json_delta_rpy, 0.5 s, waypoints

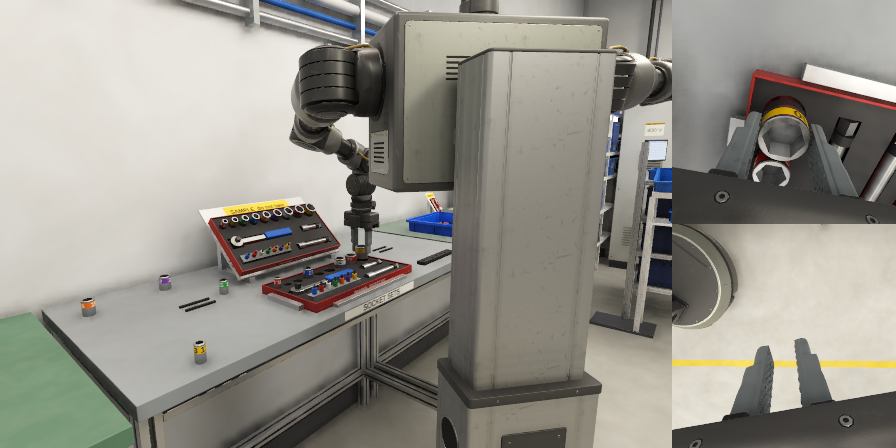R 395 -415 1062, 0 0 -100, 79 -61 0, 21. L 589 94 936, 0 0 -100, -78 -63 0, 41. Base. Camera -654 363 1255, 97 -15 -18, -15 -99 -2

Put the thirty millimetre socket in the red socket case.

{"right": {"position": {"x": -0.3, "y": -0.5, "z": -0.2}}, "left": {"position": {"x": -0.4, "y": 0.0, "z": -1.3}, "rotation": {"roll": 0.1, "pitch": -0.1, "yaw": 0.0}, "grip": 0.26}}
